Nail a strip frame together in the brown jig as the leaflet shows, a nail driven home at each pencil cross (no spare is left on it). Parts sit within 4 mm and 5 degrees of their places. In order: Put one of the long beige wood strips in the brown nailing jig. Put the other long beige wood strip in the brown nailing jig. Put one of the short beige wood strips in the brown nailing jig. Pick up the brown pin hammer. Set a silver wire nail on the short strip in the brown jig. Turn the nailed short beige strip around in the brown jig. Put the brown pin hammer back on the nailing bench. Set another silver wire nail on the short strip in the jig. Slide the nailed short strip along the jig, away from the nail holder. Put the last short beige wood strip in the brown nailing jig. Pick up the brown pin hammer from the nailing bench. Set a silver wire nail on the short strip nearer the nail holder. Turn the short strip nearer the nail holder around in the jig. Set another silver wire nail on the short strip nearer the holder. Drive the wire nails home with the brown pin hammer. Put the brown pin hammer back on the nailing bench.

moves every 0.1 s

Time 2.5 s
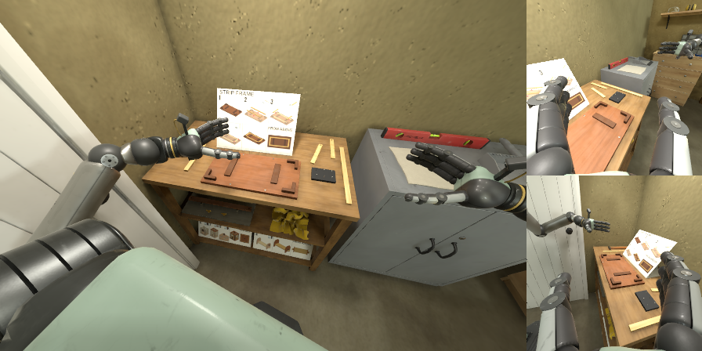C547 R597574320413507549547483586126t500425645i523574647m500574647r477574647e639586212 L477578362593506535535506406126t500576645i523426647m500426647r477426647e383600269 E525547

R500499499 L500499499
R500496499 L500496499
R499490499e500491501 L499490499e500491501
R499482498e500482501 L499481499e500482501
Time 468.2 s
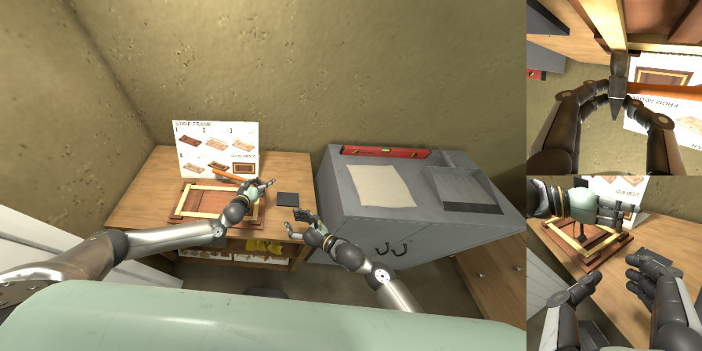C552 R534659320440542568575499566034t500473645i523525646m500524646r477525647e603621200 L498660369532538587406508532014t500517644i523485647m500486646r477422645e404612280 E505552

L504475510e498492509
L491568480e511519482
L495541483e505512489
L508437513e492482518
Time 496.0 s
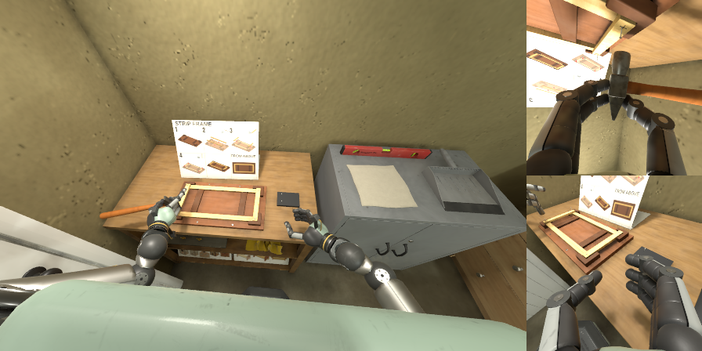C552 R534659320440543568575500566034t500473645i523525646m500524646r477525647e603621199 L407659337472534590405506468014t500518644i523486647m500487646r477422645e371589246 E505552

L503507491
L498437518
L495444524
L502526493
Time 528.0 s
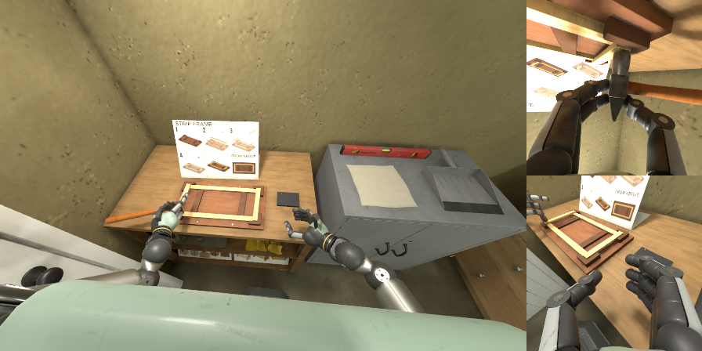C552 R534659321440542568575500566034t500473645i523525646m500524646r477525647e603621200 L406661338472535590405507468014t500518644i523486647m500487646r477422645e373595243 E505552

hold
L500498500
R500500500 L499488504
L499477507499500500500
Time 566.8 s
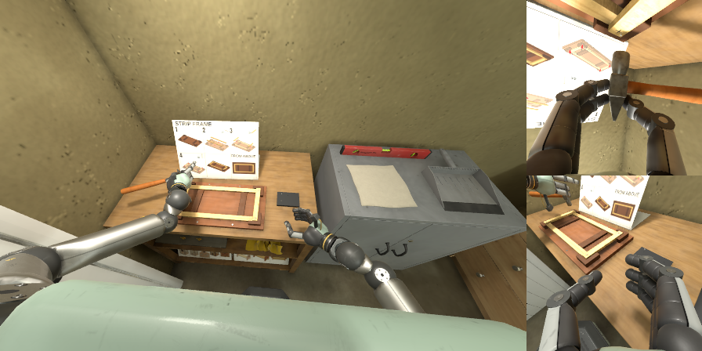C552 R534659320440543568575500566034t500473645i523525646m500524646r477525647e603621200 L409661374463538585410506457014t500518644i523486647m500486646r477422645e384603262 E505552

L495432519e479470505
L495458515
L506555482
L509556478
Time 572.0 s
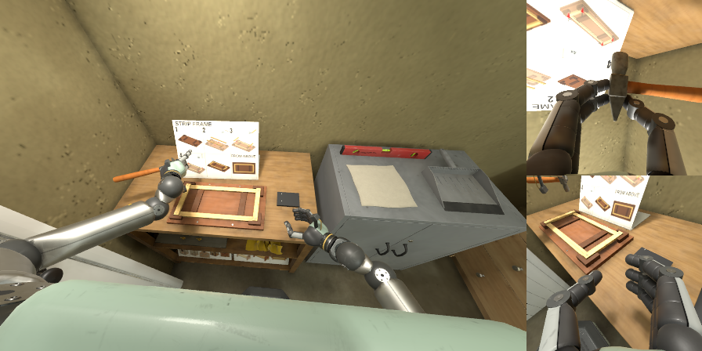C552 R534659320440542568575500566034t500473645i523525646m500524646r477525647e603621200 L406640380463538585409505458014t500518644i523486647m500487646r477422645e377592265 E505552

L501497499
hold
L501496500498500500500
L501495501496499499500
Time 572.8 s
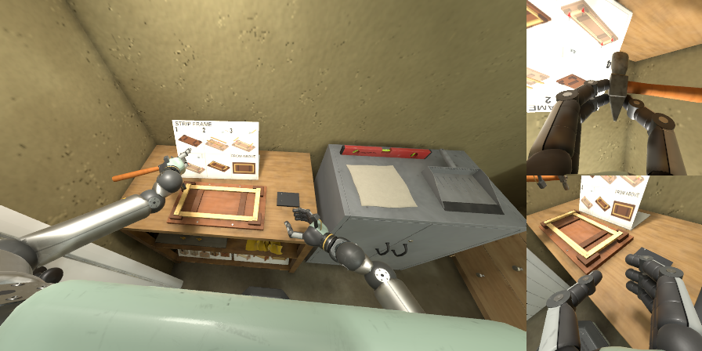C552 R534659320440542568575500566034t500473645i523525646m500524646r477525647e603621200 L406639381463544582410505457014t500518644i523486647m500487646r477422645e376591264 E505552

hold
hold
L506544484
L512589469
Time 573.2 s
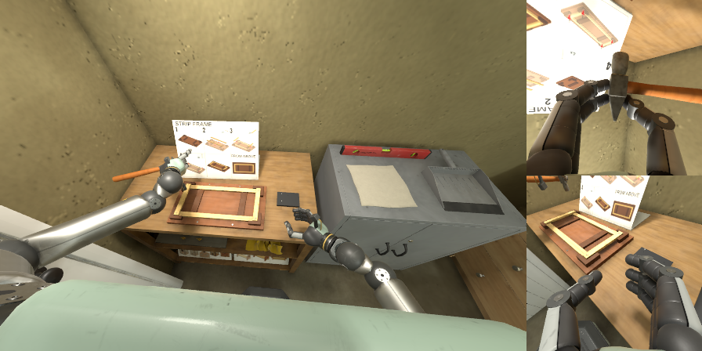C552 R534659320440542568575500566034t500473645i523525646m500524646r477525647e603621200 L407645379463544582410505456014t500518644i523486647m500487646r477422645e377594264 E505552

L511583469
L501498497
L494436519
R499500501 L491436525e481472505
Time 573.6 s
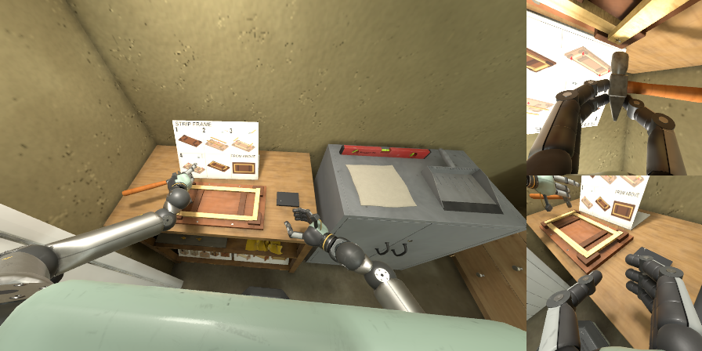C552 R534659321440542568575500566034t500473645i523525646m500524646r477525647e602621201 L408651377463544582410505456014t500518644i523486647m500487646r477422645e379596265 E505552

L501513495
L511584469
L508549479
L498463508
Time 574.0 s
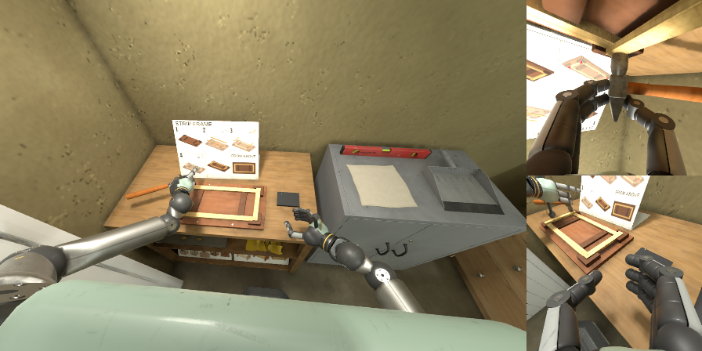C552 R534658321440542568575499566034t500473645i523525646m500524646r477525647e602621201 L409661374463543582410505456014t500518644i523486647m500487646r477422645e382601265 E505552

L490423527
L493460516
L506549481e513517500
L512585467
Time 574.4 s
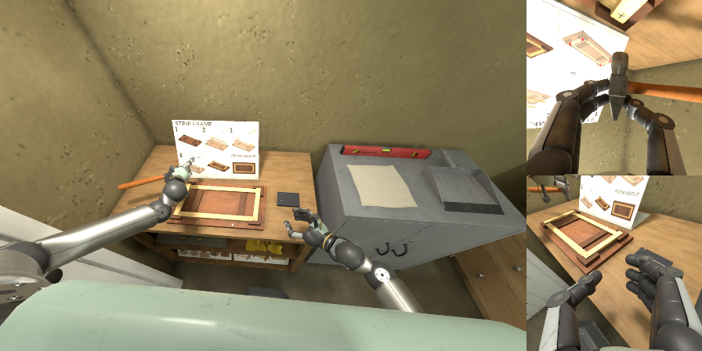C552 R534659320440543568575500566034t500473645i523525646m500524646r477525647e603621199 L408655376463545581410505456014t500518644i523486647m500486646r477422645e380597264 E505552

L504515490
L496445515
L490428528
L498497502
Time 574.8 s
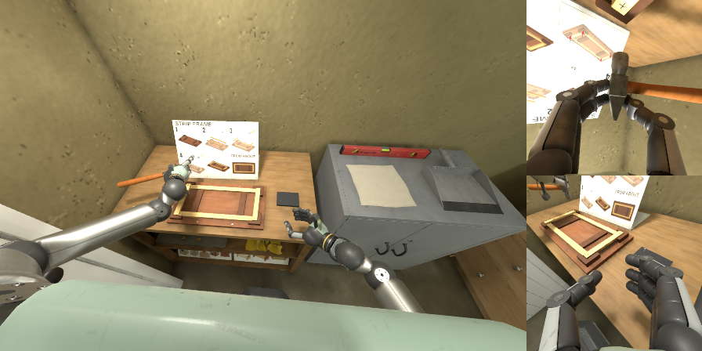C552 R534659321440542568575500566034t500473645i523525646m500524646r477525647e603621200 L407645379462544582410504456014t500518644i523486647m500487646r477422645e377593265 E505552

L509573473e521529499
L510566473
L500481502
L492430524
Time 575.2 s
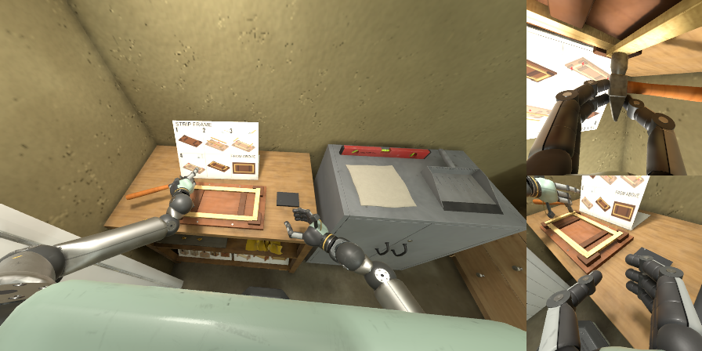C552 R534659321440542568575499566034t500473645i523525646m500524646r477525647e602621201 L409660374463544582410504457014t500518644i523486647m500487646r477422645e381599266 E505552

L491442524
L502525491
L512587467
L507541481
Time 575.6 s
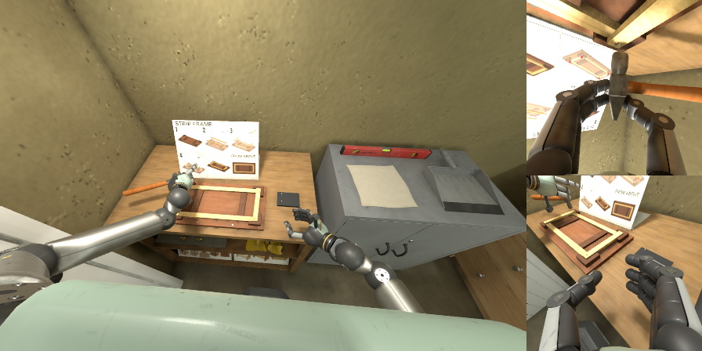C552 R534659320440542568575500566034t500473645i523525646m500524646r477525647e603621199 L409662374463544582410505456014t500518644i523486647m500486646r477422645e382600264 E505552

L498461509e487481504
L489423529e475463505
L494464515
L506550481
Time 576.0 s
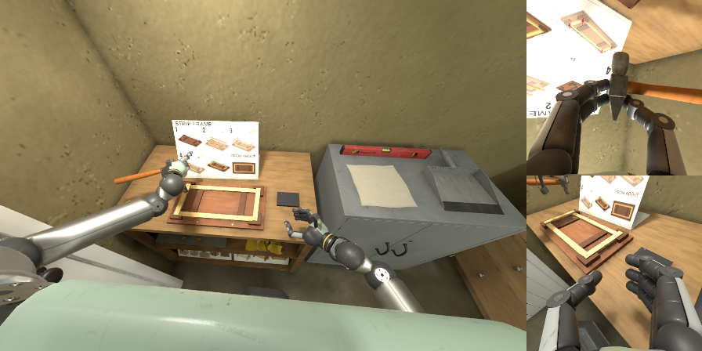C552 R534659320440543568575500566034t500473645i523525646m500524646r477525647e603621200 L407646379462544582410505456014t500518644i523486647m500486646r477422645e377593265 E505552

L512585466
L503514490
L496448514
L490426529
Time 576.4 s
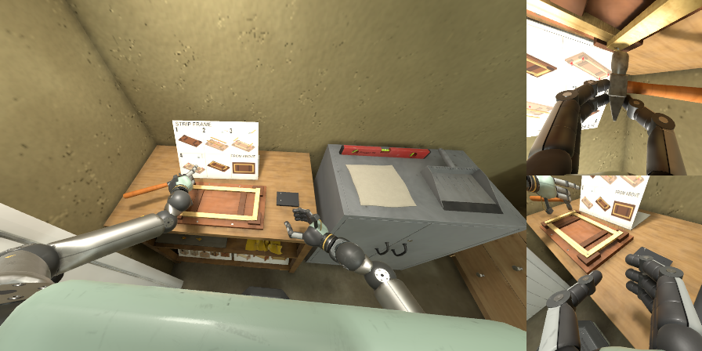C552 R534659321440542568575500566034t500473645i523525646m500524646r477525647e602621201 L408653377462544582410504456014t500518644i523486647m500487646r477422645e379596266 E505552

L498490505e496493502
L508568475e519526500
L510571471
L501489499
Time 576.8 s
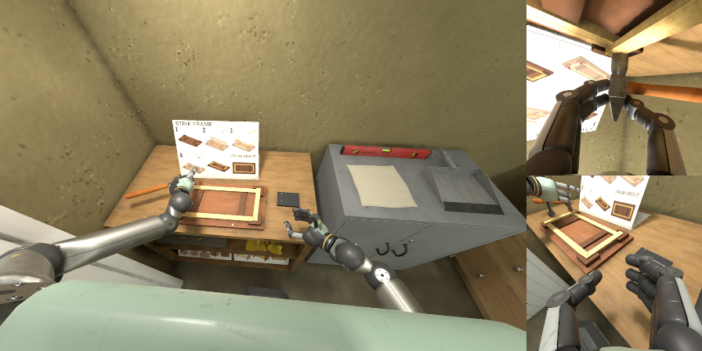C552 R534658320440542568575499566034t500473645i523525646m500524646r477525647e603621200 L409662374462542582410506456014t500518644i523486647m500487646r477422645e382600265 E505552

L494435520
L491437524
L501512496
L511582469
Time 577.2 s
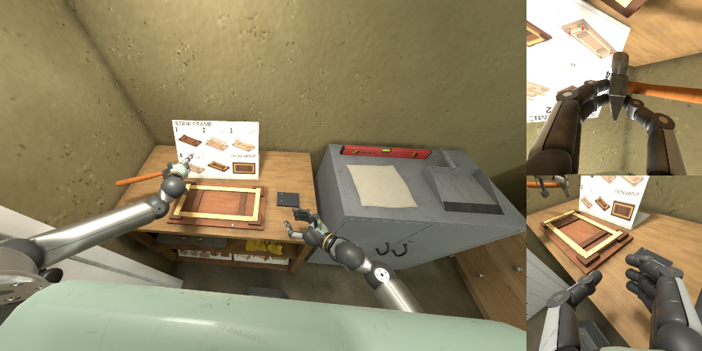C552 R534659320440543568575500566034t500473645i523525646m500524646r477525647e603621199 L408650377463544581410505456014t500518644i523486647m500486646r477422645e379594265 E505552

L508554477
L498468507e490485504
L491425526e475463504
L489426527
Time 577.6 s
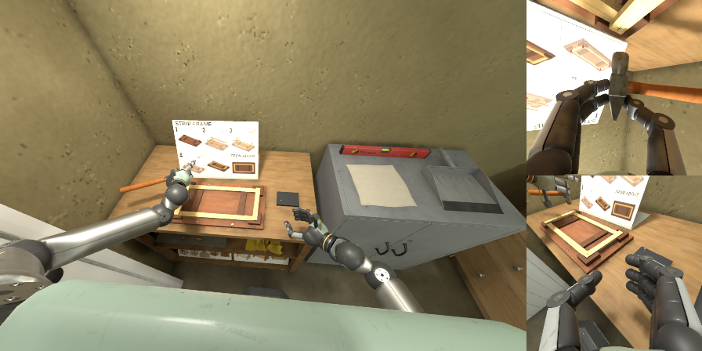C552 R534659321440542568575500566034t500473645i523525646m500524646r477525647e602621200 L407647379463544582410505456014t500518644i523486647m500487646r477422645e377593266 E505552

L497469508
L501493498
hold
hold
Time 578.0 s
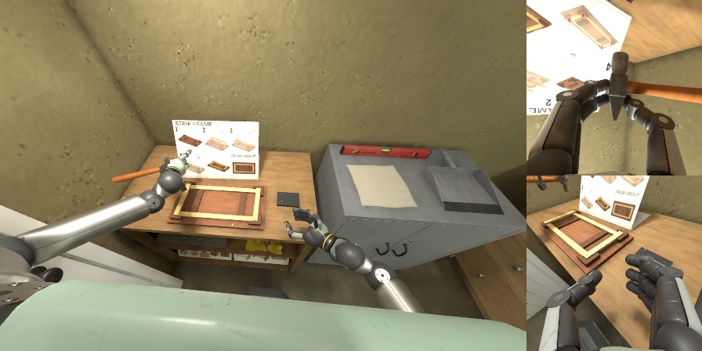C552 R534658320440542568575499566034t500473645i523525646m500524646r477525647e603621200 L406640380463544582410504456014t500518644i523486647m500486646r477422645e375590265 E505552

hold
hold
L501498500
hold
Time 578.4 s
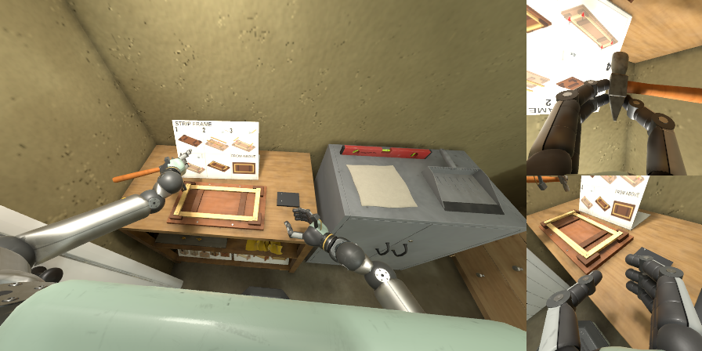C552 R534659320440542568575500566034t500473645i523525646m500524646r477525647e603621200 L406640381463544582410504456014t500518644i523486647m500486646r477422645e376590265 E505552

L501498499
hold
hold
L501497498498504499500
L501495498495508499500
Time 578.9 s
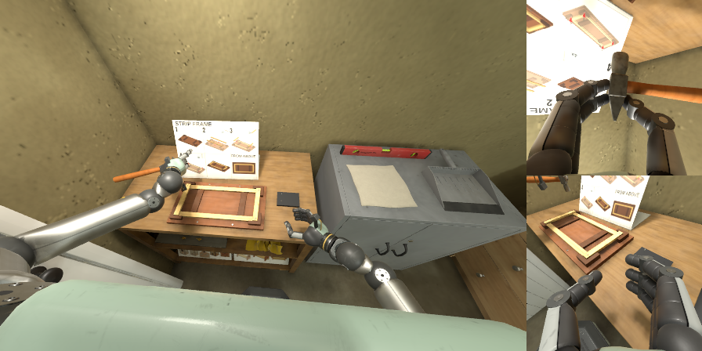C552 R534659320440542568575500566034t500473645i523525646m500524646r477525647e603621199 L407640381465545582409505458014t500518644i523486647m500487646r477422645e375589264 E505552

L499493497492511498500
L498493497491514498500
L496494496490515499500
L495496497490515499500
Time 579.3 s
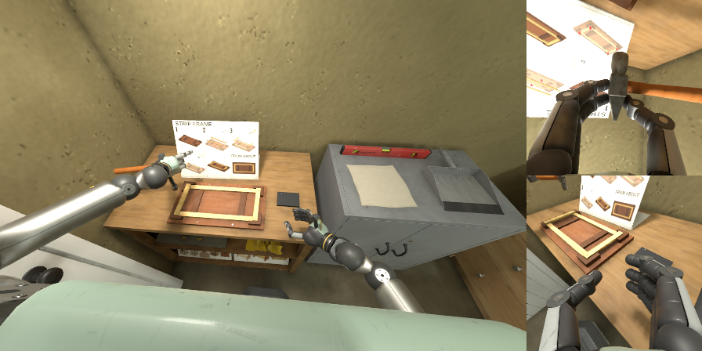C552 R534659320440542568575499566034t500473645i523525646m500524646r477525647e603621200 L406638380481556581403503476014t500518644i523486647m500486646r477422645e369581260 E505552

L494496498490516500500
L493496499491516501500
L491496499491516502500
L491497499491516504500
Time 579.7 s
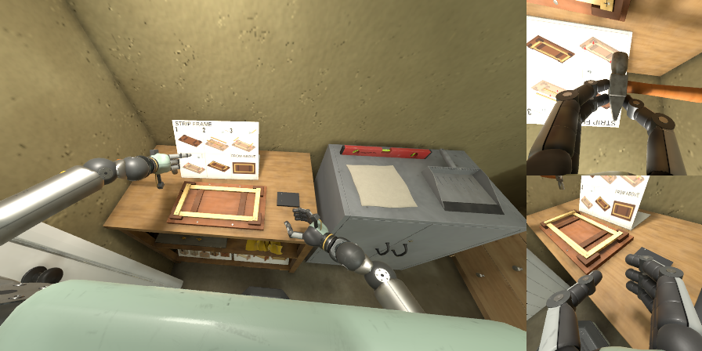C552 R534659320440542568575500566034t500473645i523525646m500524646r477525647e603621200 L403638380499566575400500499014t500518644i523486647m500486646r477422645e366573259 E505552

L491497499492516505500
L491498499492516505500
L490498499492516506500
L489499500492515507500
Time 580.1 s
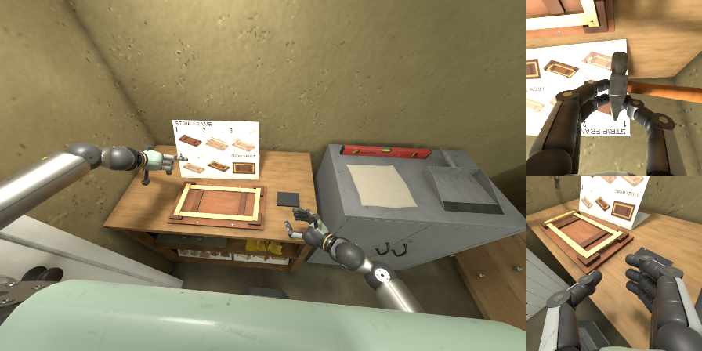C552 R534659320440542568575499566034t500473645i523525646m500524646r477525647e603621200 L399638380511575565403494523014t500518644i523486647m500486646r477422645e366571262 E505552

L489500500492515508500
L489501499493514509500
L489500499493514510500
L489501499492513510500
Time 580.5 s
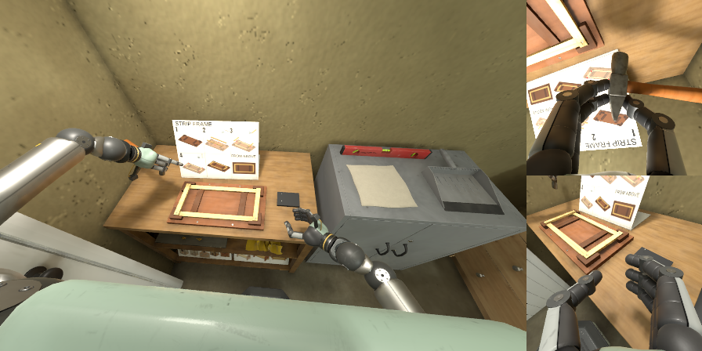C552 R534659320440542568575499566034t500473645i523525646m500524646r477525647e603621200 L394639380514583553412486545014t500518644i523486647m500486646r477422645e369572268 E505552

L488501500492513511500
L488502500493513511500
L488502499493512512500
L487503498492511512500
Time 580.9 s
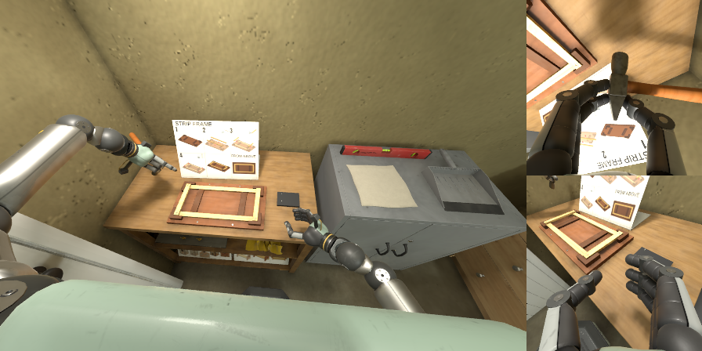C552 R534659320440542568575499566034t500473645i523525646m500524646r477525647e603621199 L388641380509591541425479563014t500518644i523486647m500486646r477422645e373572277 E505552

L487503499492511512500
L487504499493512513500
L488505498493511513500
L487506497492510513500
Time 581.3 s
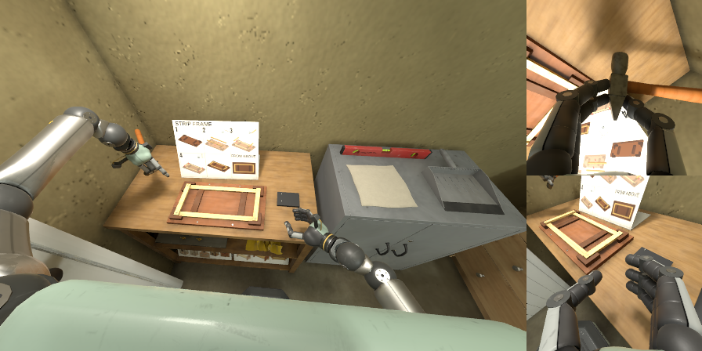C552 R534659320440542568575499566034t500473645i523525646m500524646r477525647e603621199 L382644379499596529441476577014t500518644i523486647m500486646r477422645e378571285 E505552

L486506497492511513500
L486506497492511513500
L486508496492510513500
L486509496492510513500
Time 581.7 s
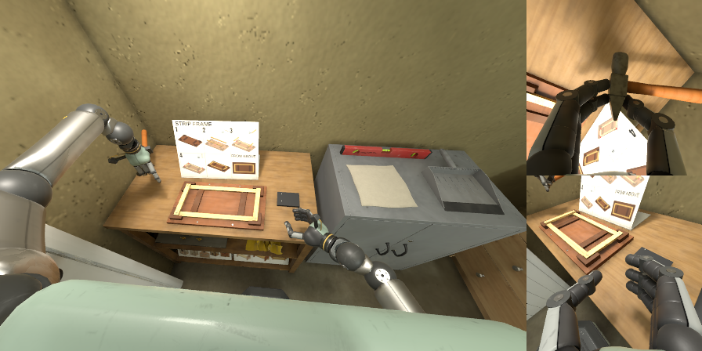C552 R534659320440542568575499566034t500473645i523525646m500524646r477525647e603621199 L375648378485597519459477588014t500518644i523486647m500486646r477422645e383570292 E505552

L485511495492511513500
L485511494492510513500
L484513491492511513500
L483516490492511512500
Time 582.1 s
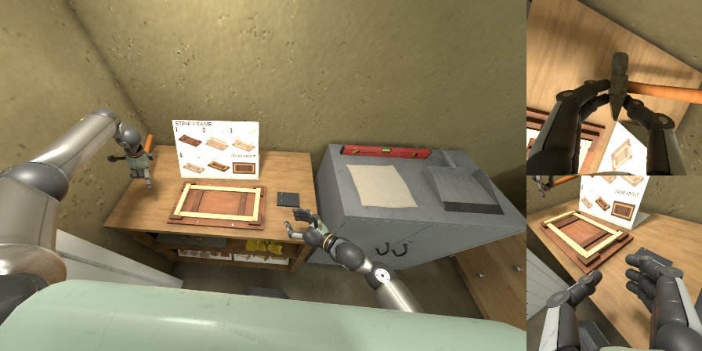C552 R534659320440542568575500566034t500473645i523525646m500524646r477525647e603621199 L368654376469595510478483596014t500518644i523486647m500486646r477422645e388571296 E505552

L482521486492511512500
L482525483493512512500
L484529479495510510500
L488529480498507507500
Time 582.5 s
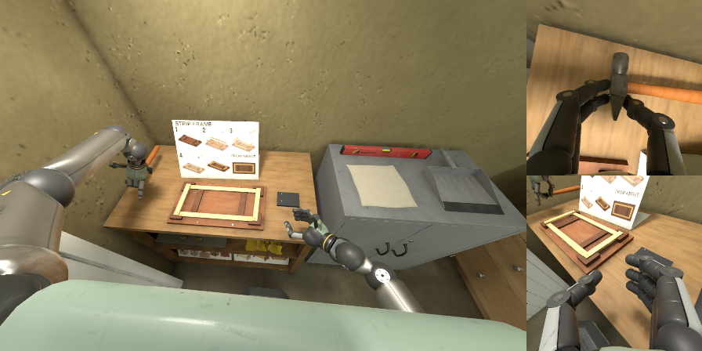C552 R534659320440542568575500566034t500473645i523525646m500524646r477525647e603621199 L359666369456589506496492600014t500518644i523486647m500486646r477422645e388575295 E505552

L494526487
L499520495
L502510499
L502501499
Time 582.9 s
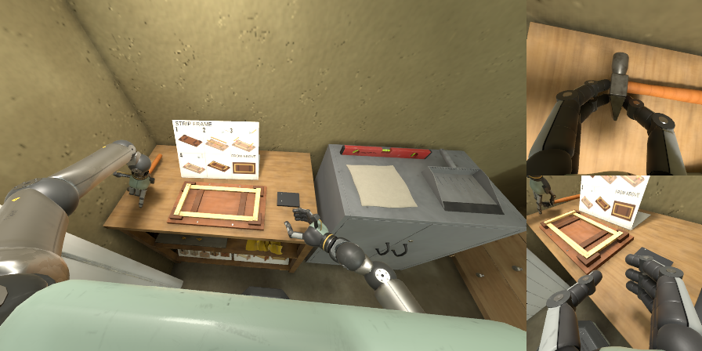C552 R534659320440542568575500566034t500473645i523525646m500524646r477525647e603621199 L357675366453588507500492600014t500518644i523486647m500486646r477422645e389579294 E505552

hold
hold
hold
hold
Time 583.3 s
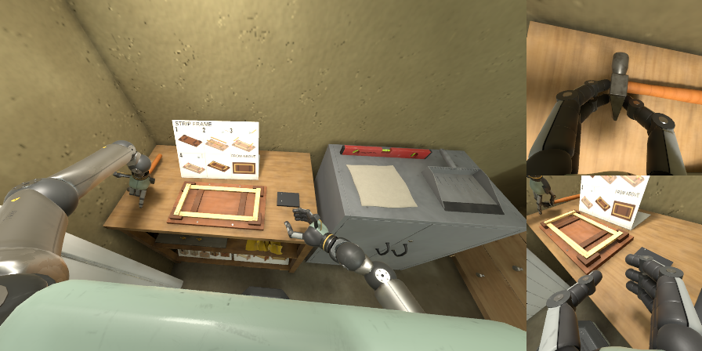C552 R534659320440542568575499566034t500473645i523525646m500524646r477525647e603621199 L358675366453588507499492600014t500518644i523486647m500486646r477422645e388579293 E505552

hold
L502497498
hold
hold
hold
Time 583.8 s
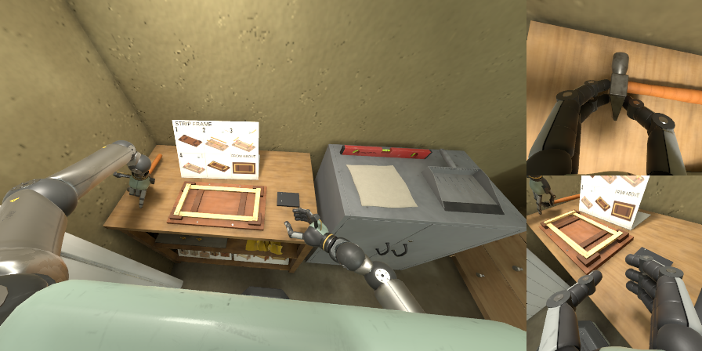C552 R534659320440542568575499566034t500473645i523525646m500524646r477525647e603621199 L358675366453588507499492600014t500518644i523486647m500486646r477422645e388579293 E505552

Lr500488493
Lr500487493
Lr500487493
Lr500488492
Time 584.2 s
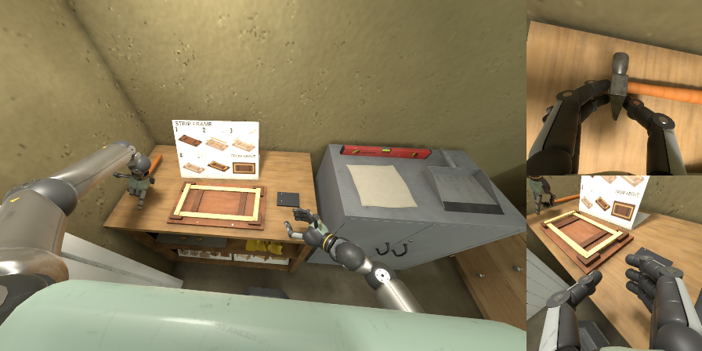C552 R534659320440542568575500566034t500473645i523525646m500524646r477525647e603621199 L358675366453588507499492600014t500518644i523486647m500486646r477409638e388579293 E505552

Lr500488491
Lr500490492
Lr500493494
hold
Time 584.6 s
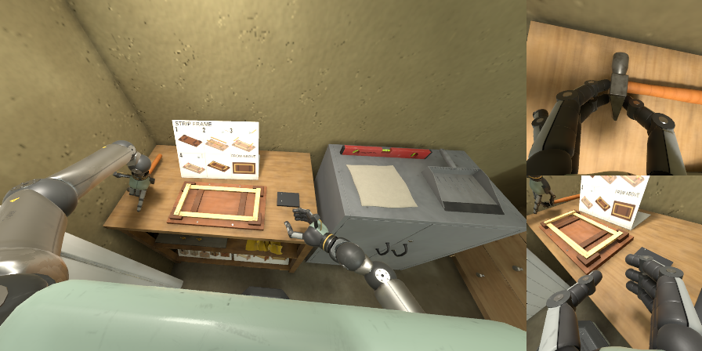C552 R534659320440542568575499566034t500473645i523525646m500524646r477525647e603621199 L358675366453588507499492600014t500518644i523486647m500486646r477398630e388579293 E505552

hold
L501504499499501501500
L501511499498501501500
L501512500498500500500
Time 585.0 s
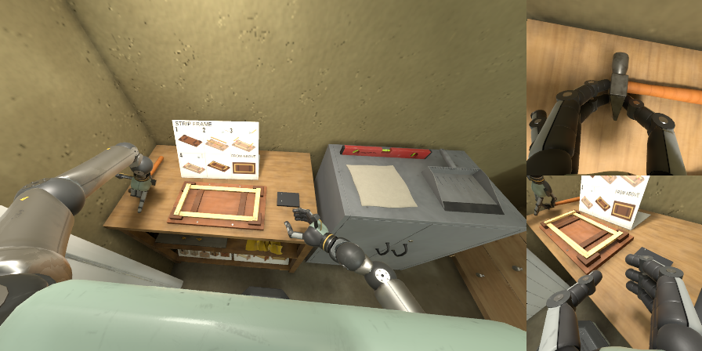C552 R534659320440542568575499566034t500473645i523525646m500524646r477525647e603621199 L358679366453588505500494600014t500518644i523486647m500486646r477397629e390581295 E505552

L501508500
L501505499
L501504498
L501505498
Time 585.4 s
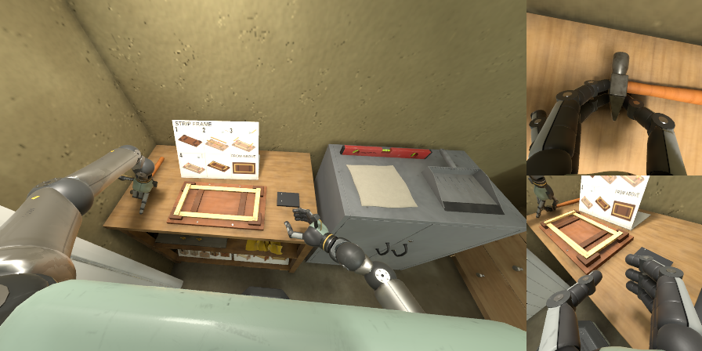C552 R534659320440542568575499566034t500473645i523525646m500524646r477525647e603621199 L357682366453588505500495600014t500518644i523486647m500486646r477397628e393583296 E505552

L501504498
L501502499
hold
hold
hold
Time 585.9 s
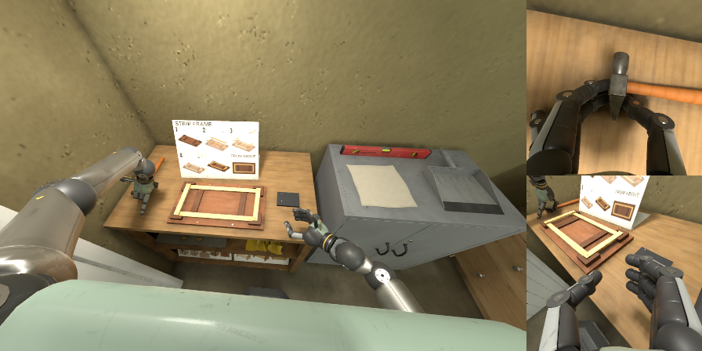C552 R534659320440542568575500566034t500473645i523525646m500524646r477525647e603621199 L357684366453588505500495600014t500517644i523486647m500486646r477397628e394584297 E505552

Lt500497498i500495500m500495500
Lt500512499i500494499m500494499
Lt500511499
Lt500512499i500494499m500494499
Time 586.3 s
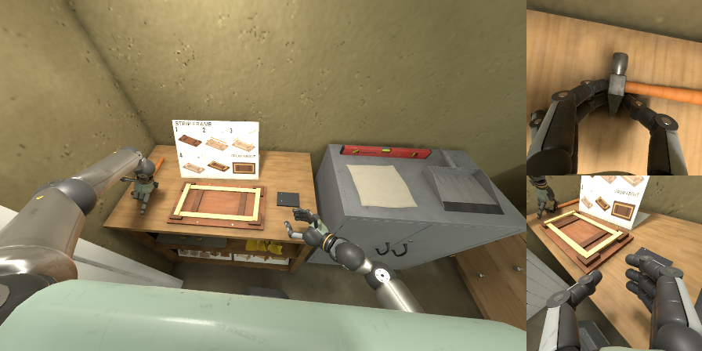C552 R534659320440542568575500566034t500473645i523525646m500524646r477525647e603621199 L357684366453588505500495600024t500523643i523481646m500482645r477397628e394584297 E505552

Lt500506501i500498500m500498501
Lt500500501i500500501
Lm500501502
hold
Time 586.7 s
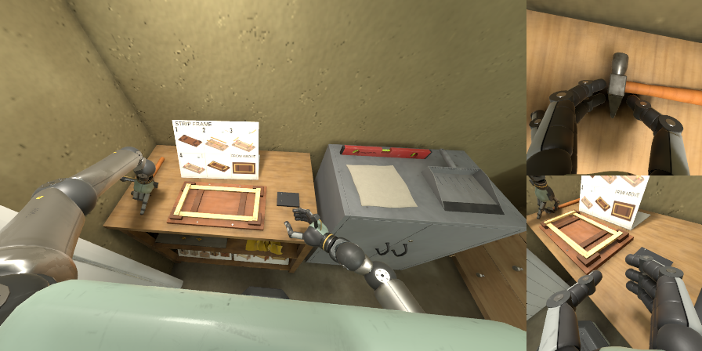C552 R534659320440542568575500566034t500473645i523525646m500524646r477525647e603621199 L357683366453588505500495600030t500527644i523480647m500480647r477397628e394584297 E505552

Lt500498501i500501500m500502501
Lm500503501
Lm500503501
Lm500503500
L501499499500500500500t500499500i500497500m500495499r500500501
L503491499t500503500i500493500m500490499
L506480498t500506500i500490500m500486499
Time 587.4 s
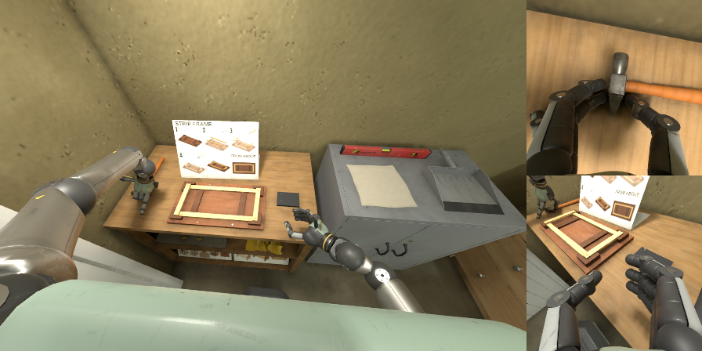C552 R534659320440542568575500566034t500473645i523525646m500524646r477525647e603621199 L358682366453588504500495600030t500526645i523478647m500478647r477396628e393583296 E505552

L508471493500502501500t500510500i500489500m500487500
L511465487499504503500t500511500i500488500m500489500
L514460480498506504500t500512500i500488500m500489500
L516458475498508505500t500511500i500489500m500490500
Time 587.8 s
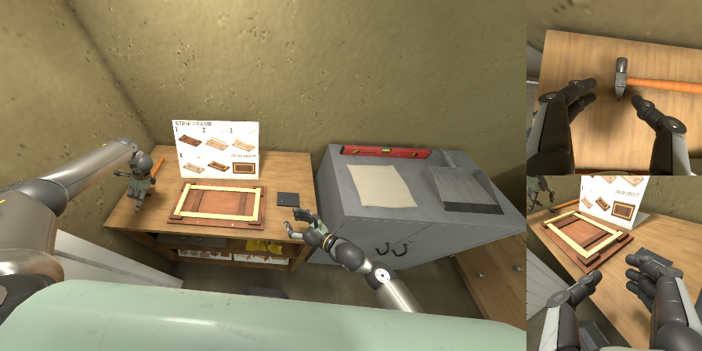C552 R534659320440542568575499566034t500473645i523525646m500524646r477525647e603621199 L362668362450587506506496600055t500536645i523464647m500464647r477399630e384576290 E505552

L513465477499508505500
L510473483499506504500t500505500
L510476486498505504500e493481499
L510478487498504503500e494471504
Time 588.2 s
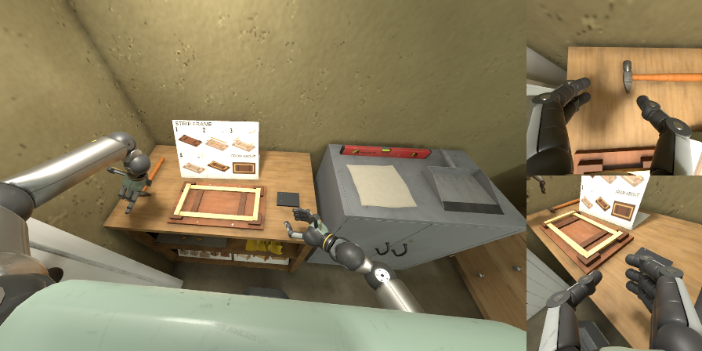C552 R534659320440542568575499566034t500473645i523525646m500524646r477525647e603621200 L367655354446583511517498599069t500544645i523458647m500457647r477399630e377570285 E505552

L508479486499504503500e496468505
L506485488499503502500e497475503
L502492493
hold
